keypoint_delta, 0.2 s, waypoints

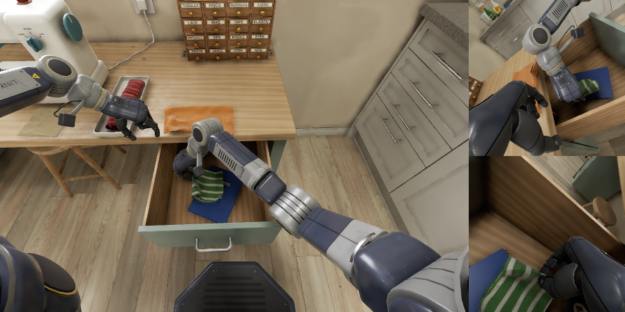R -148 649 360, 17 98 0, -98 17 -1, 0, tips 16 39 123, 18 54 124, 6 45 63, -10 43 56, -22 42 51. L -268 474 405, 5 100 1, -99 5 -16, 35, tips 15 -12 124, 15 -82 125, 7 -44 74, -10 -40 66, -21 -39 59. Base. Head 0 55. Camera 744, 0 82 57, 100 0 0

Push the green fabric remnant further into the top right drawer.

R496509501498500499498500499t502516494i501484493m500499501r500499500l501499501 L499501500506500500497499499t500500500i500500500m500500499r500500500l499500499 B500500499
